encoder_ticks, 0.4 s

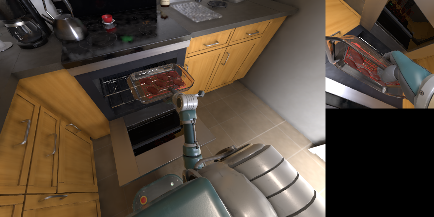R joints 1 -1 18 122 14 -71 164, 552 -271 770, 100 0 1, 1 0 -100, 12, tips 18 54 115, 21 82 125, 4 82 125, -12 82 122, -28 81 109. Torso joints 558. Base. Head -25 55. Camera 120 -34 1269, 52 -24 -82, -42 -91 0
2062,2034,2249,3433,2205,1245,3910,12,18,54,115,21,82,125,4,82,125,-12,82,122,-28,81,109,558,0,0,2048,1763,2673

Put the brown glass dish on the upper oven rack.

2057,2030,2254,3442,2218,1265,3905,0,19,63,110,20,57,120,4,67,122,-13,75,121,-27,78,109,511,0,0,2048,1764,2673
